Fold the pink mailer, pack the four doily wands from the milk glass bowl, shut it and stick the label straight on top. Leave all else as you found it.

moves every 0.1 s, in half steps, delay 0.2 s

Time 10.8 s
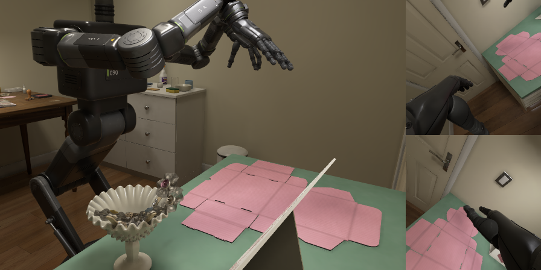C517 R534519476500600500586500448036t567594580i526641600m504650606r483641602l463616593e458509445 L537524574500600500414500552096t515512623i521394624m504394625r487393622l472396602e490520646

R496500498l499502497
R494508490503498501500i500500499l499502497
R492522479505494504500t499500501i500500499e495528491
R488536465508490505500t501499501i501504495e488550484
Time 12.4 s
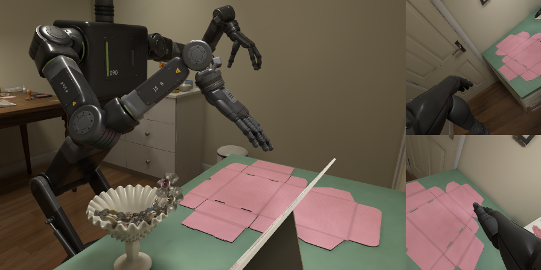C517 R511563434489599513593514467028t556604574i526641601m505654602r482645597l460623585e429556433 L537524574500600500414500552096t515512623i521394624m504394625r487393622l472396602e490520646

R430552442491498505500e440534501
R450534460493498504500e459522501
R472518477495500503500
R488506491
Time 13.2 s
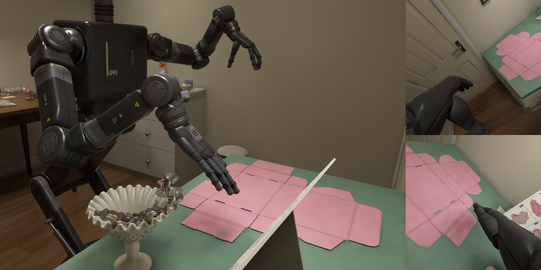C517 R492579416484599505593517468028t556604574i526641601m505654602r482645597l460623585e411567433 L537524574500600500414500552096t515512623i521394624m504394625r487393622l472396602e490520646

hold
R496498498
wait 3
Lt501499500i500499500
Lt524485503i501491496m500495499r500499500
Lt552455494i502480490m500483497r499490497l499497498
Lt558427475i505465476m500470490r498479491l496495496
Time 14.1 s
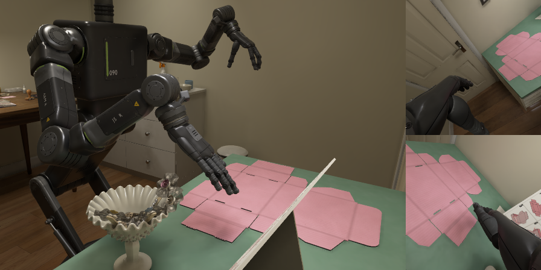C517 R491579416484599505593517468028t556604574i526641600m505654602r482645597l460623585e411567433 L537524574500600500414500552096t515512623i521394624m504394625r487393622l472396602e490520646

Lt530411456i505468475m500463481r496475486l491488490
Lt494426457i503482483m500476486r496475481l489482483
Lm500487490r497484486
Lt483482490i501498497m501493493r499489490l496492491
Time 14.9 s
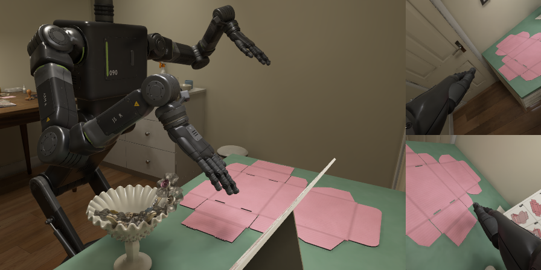C517 R491579416484599505593517468029t556604574i526641600m505654602r482645597l460623585e411567433 L537524574500600500414500552030t561399576i526360601m504349604r483356598l461379588e490520646

L521518504496496500500t499499499e504534488
L531530505494496501500t500499499e508554481
L539542502494494501500e511568472
L546554498495494503500e512576465
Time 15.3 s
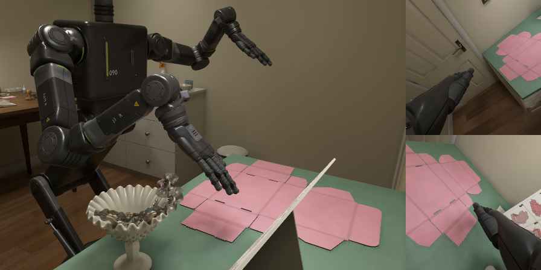C517 R491579416484599505593517468029t556604574i526641600m505654602r482645597l460623585e411567433 L539526575499600499414500550029t555397575i526359601m504346602r483355598l460379588e491522645

L550568491493494504500e514586450
L551580481494496506500e513590441
L549592466497498507500e516596425
L543598448501500509500e516594411
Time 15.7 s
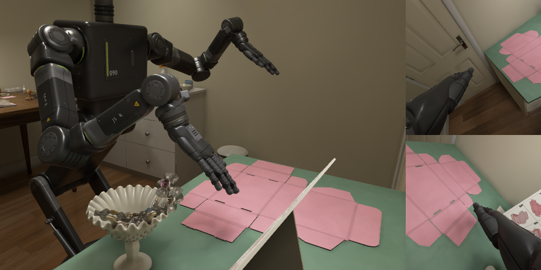C517 R492579416484599505593517468029t556604574i526641600m505654602r482645597l460623585e411567433 L547536574497600494412500547028t556396574i526359601m504346602r483355598l460379588e493536639

L537602429503504510500e517590396
L526600412505508509500e513582390
L514594396507512508500e511572383
L504584383509514507500e508562378
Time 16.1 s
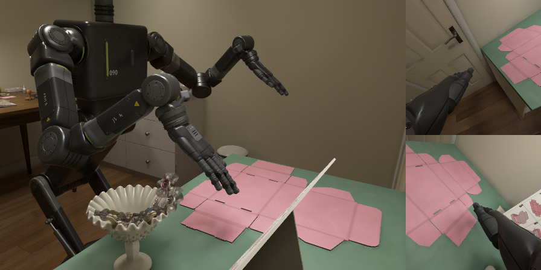C517 R492579416484599505593517468029t556604574i526641600m505654602r482645597l460623585e411567433 L556554566491599493412495547028t555396574i526359601m504346602r483355598l460379588e496554623

L496570377509518504500e505548376
L487556377510520501500e500536383
L481542383512520500500e497526390
L475530393511518498500e497518402
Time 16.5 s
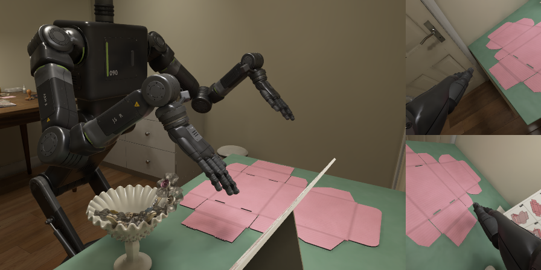C517 R492579416484599505593517468029t556604574i526641600m505654602r482645597l460623585e411567433 L558571545485599500417488555028t555396574i526359601m504346602r483355598l460379588e498566600

L477518407508516498500e495510414
L478510425508514498500e495506433
L482506443505512497500e495502449
L489502467503508498500e498500469
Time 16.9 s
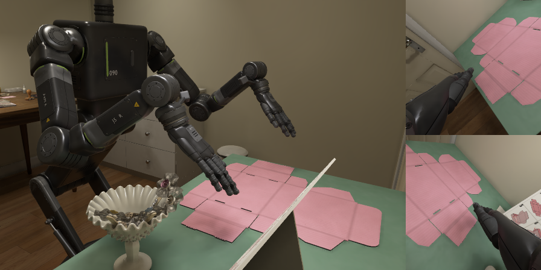C517 R491579416484599505593517468029t556604574i526641600m505654602r482645597l460623585e411567433 L554578525486599508424484563028t555396574i526359601m504346602r483355598l460379588e497570581

L493500485
hold
hold
hold
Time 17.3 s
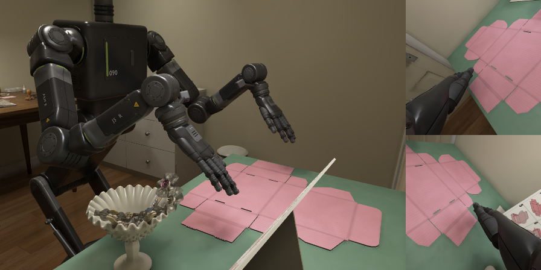C517 R491579416484599505593517468029t556604574i526641600m505654602r482645597l460623585e411567433 L552579517487598512428482567028t555396574i526359601m504346602r483355598l460379588e497570573

hold
hold
L499496503
L498496504
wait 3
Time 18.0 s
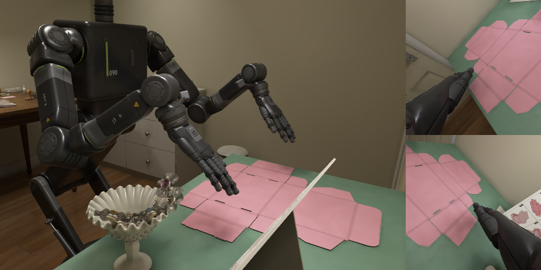C517 R491579416484599505593517468029t556604574i526641600m505654602r482645597l460623585e411567433 L552579517487598512428483567028t555396574i526359601m504346602r483355598l460379588e497570574

R516546492 L515544493
R531590486501500502500i500500499 L529590487
R536616486 L535616484
R529602487i500500499 L529602487
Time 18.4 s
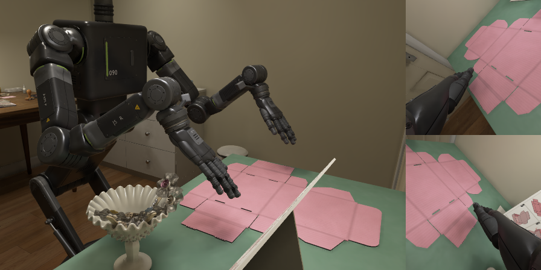C517 R493584415484599506593517468029t556604574i526641600m505654602r482645597l460623585e411567433 L554583516487598512428483567028t555396574i526359601m504346602r483355598l460379588e496570574

R516580492i501504495 L516578492
R505558497 L506558499
R497534502 L497536502
R488520507 L488520507
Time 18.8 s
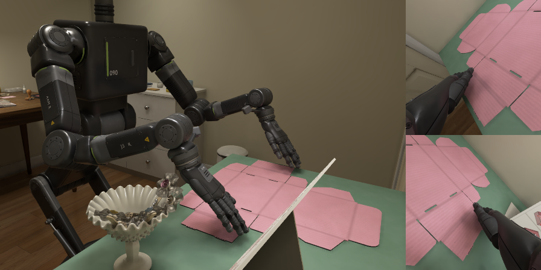C517 R498602413482598506593519468028t556604574i526639602m505654602r482645597l460623585e412570437 L559602514487598512428482567028t555396574i526359601m504346602r483355598l460379588e493573574

R474510515i500503496m500501499 L474508515
R461504524i500503496m500499501 L462502525
R445502533 L445502533
R435502539i501502496m500497503 L437500538i501497496m501502502
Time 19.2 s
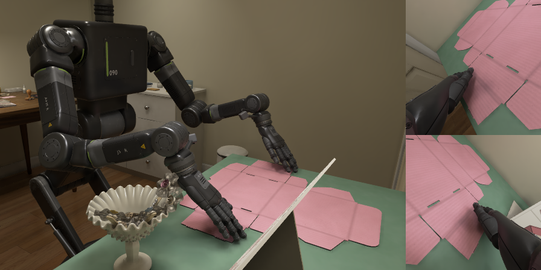C517 R496606414484599506593517468030t556604574i526642599m504656599r482645597l460623585e409572439 L556606515488599511428483567029t555396574i526359600m504345601r483355598l460379588e490575575

R428502543m500498502 L431500541i501497495
R428500543i501502496m500497503 L431500544i501497495
R427500542i500502495m500496504 L430500542m501502503
R428500543i500502495 L430500542
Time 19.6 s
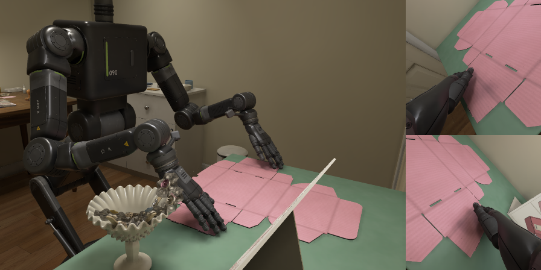C517 R484606422484599505593516468030t556604574i527642599m504655599r482645597l460623585e398577441 L544606522488599511428484567029t555396574i527358599m504346601r483355598l460379588e482580583

R430500542i500501497 L431500541m500503503
R433500540i500500501m501498503 L437500538m500502502
R444502531m501498503 L447500532
R457502526m501496504 L461500524m500502503
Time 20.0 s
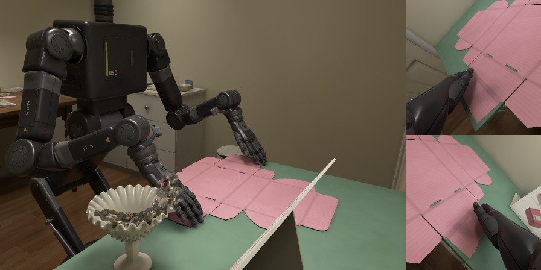C517 R471606429484599505593516468030t556604574i527644594m504654601r482645597l460623585e385580444 L531606530488599511428484567029t555396574i527358599m505346601r483355598l460379587e473584593

R478502513 L479500512m500503503
R490500506m501496505 L493500504
Rm501496505 Lm500502502
R500502500 Lm500502502
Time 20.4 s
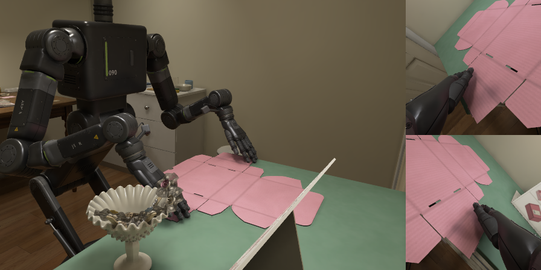C517 R464606433484599505593516468030t556604574i527643597m504653601r482645597l460623585e376580446 L525606534488599511428484567029t555396574i527358599m504346602r483355598l460379587e466585598

Rm500496505
R500490507501496502500 L507492500499504498500
R500468523501492502500 L522480498494512494500m500502503
R495458550502486499500m501497503 L539476495488522491500m500502503
R487466583501478497500m500501499 L552488490482528490500m500499499
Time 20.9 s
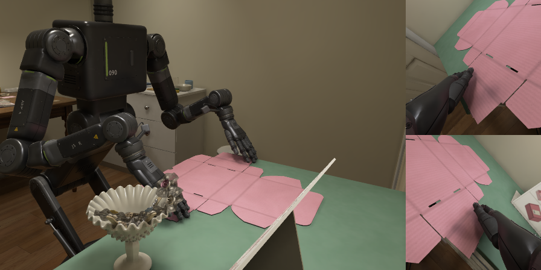C517 R464606434484599505593517468030t556604574i527643597m505654602r482645597l460623585e376580446 L525606534488599511428483567028t555396574i527358599m504347602r483355598l460379587e467585599

R475484610500468496500m500503496 L560504483479532489500l500498497e524490504
R468498629500460496500e466512537 L564516478478534490500e525490499
R467504635500458493500e464512541 L567520476477534488500m500499499e530490496
R466508637500458493500 L567524476477534488500m500499499e535488493
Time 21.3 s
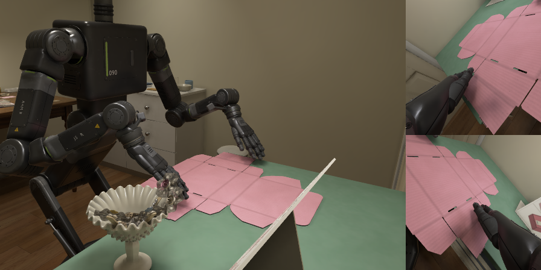C517 R462600448485599503597515481029t556604574i527643597m504652604r482645597l460623585e375581447 L534604532495600503440495580028t555396574i527358599m504348603r483355598l460379587e471582601

R465514628500462493500 L569524475477534488500
R468522613501468495500 L569524475477536488500
R475530583502476496500 L569524475477534488500
R482534551502486499500 L566526474477534488500
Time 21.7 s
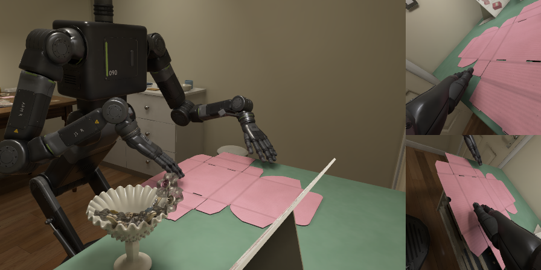C517 R455601473490599499599510508030t556604574i527643597m505653602r482645597l460623585e368583455 L547608527501599488460511591029t555396574i527358599m504347602r483355598l460379588e478580599

R488532523 L562526475478532490500
R495528508501498502500 L551526476481528492500
R498518501 L540524478485522495500
R499510498 L533524478486518497500
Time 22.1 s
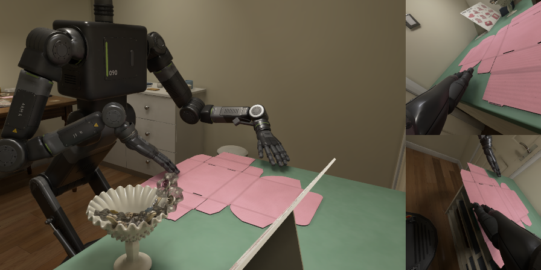C517 R451607485491600498598509519030t556604574i527643597m504653602r482645597l460623585e362583459 L559613522503596473483527595029t555396574i527358599m504347602r483355598l460379588e489576592

L522520470489514497500
L510516462493510500500
L499508452496506500500
Rm501499502 L490504445497502499500
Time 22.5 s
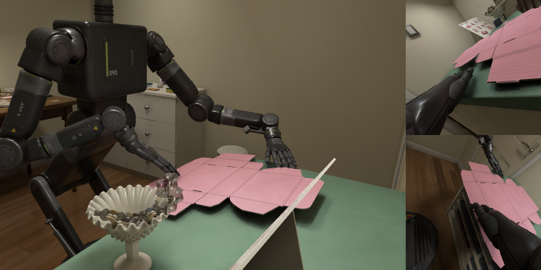C517 R451609485491600499598509519030t556604574i527643597m504654601r482645597l460623585e361583459 L566617517501593463496537593029t555396574i527358599m504347602r483355598l460379588e497570583

L487502440497500499500
R500500500 L486502438497500499500
R504490502500502500500 L490500448497500499500
R510472505501508497500 L493502469
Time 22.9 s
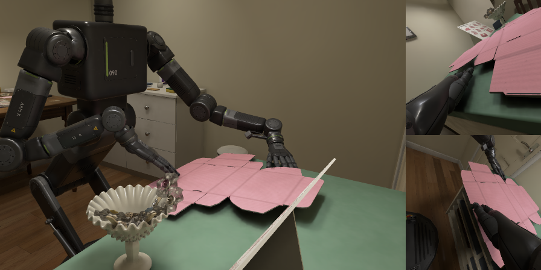C517 R451609485491600499598509519030t556604574i527643597m505654601r482645597l460623585e361583459 L565619507500592461498539592029t555396574i527358599m504347602r483355598l460379588e499569575

R526460512501514495500m500498501 L496500486
R546458519500522493500m499500500
R571470525499528494500m499501499
R595482527500536496500e604528556
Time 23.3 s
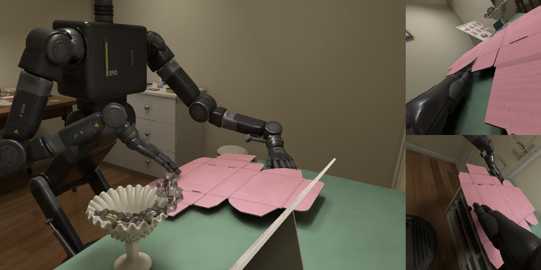C517 R453606486493600499599507515029t556604574i527643597m505653603r482645597l460623585e364584462 L564619500500592460498540592029t555396574i527358599m504347602r483355598l460379588e498569571

R614492530500540496500e622516529
R622496532500542496500e633502504
R614502530499540494500e625492490 L500498500
R599508525499534494500e605488495
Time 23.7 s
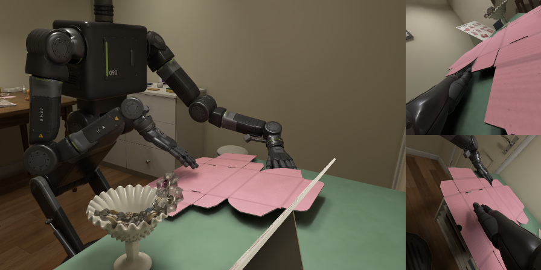C517 R470602491496600501600504493030t556604574i527643597m504654602r482645597l460623585e382589471 L563619500500592460498540592029t555396574i527358599m504347602r483355598l460379588e498568571

R571520518500526496500e566492505
R541532510501514497500
R514542503501506497500
R503548498
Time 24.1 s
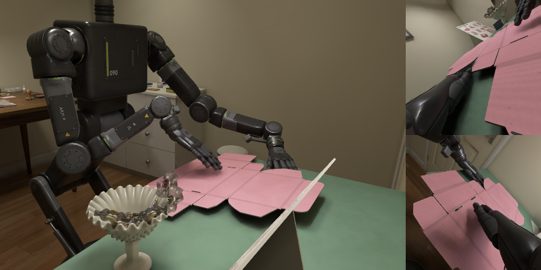C517 R490603496499600500595501470030t556604574i527643597m504654602r482645597l460623585e402587470 L564619500500592460498540592029t555396574i527358599m504347602r483355598l460379588e498569571

R498540497 L486486497493498500500
R497526499 L467466492483494499500
Rm501496504 L456450494474500499500
Rm501495505 L460444499469514500500i500499499
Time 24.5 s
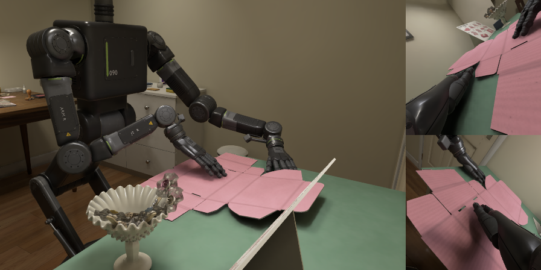C517 R492610496501600500595499468031t556604574i527643597m504656599r482645597l460623585e401588471 L564619500500592460498540592028t555396574i527358599m504347603r483355598l460379588e498569572

R496508498m501494506r501499502 L468444505474528499500i502497496
Rm501494507 L468450512479538501500
Ri500498502m502493508r501498503 L467452520490542499500i504496495
Rm502492509r500499502 L466456525500544500500i505496494
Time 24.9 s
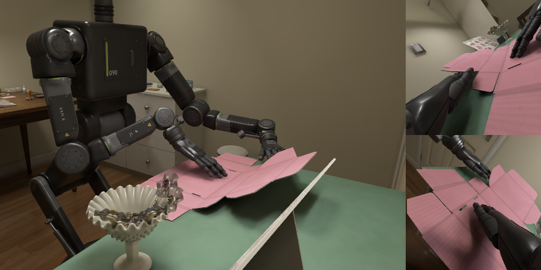C517 R492612496503600499594497467032t556604574i527644596m504657596r482646596l460623585e400588471 L556609499497583444503556583028t555396574i523360601m504347602r483355598l460379588e492574576

Rm501492510r500499501 L467458527508542498500i506496493
Rm501491510 L467462527514542496500i506496493
Rm501491510r500498502 L460468531518536491500i506496492
Rm501494508r500499501 L451474539522528489500i506496492
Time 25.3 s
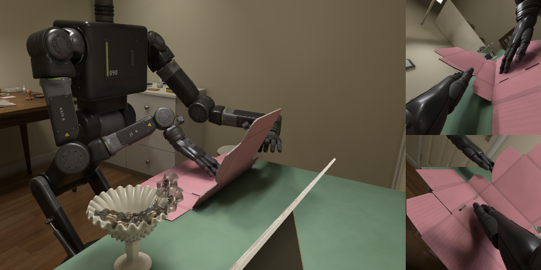C517 R493611496503600499594496467031t556604574i527644596m504656598r482646597l460623585e400588471 L550601503482581445524558578028t555396574i524359600m504347602r483355598l460379588e498570577

Ri500499501m501494508 L452484536520516490500
Rm501493508 L470492523i505496493
Rr500500499 L488496507503504498500i504498497
Rr500500499 Li503499499
